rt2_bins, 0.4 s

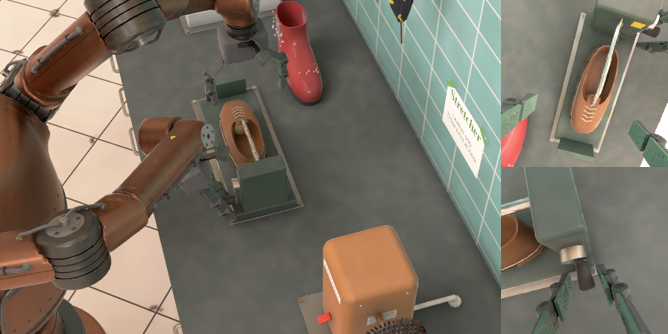R 381 367 58, 26 26 -93, 71 -71 0, 43. L 335 569 189, 0 0 -100, -70 -71 0, 138. Camera 1056 -513 1478, -36 53 -76, 86 50 -6

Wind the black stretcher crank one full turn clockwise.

0 113 113 160 128 128 128 130 128 128 128 128 128 128 0
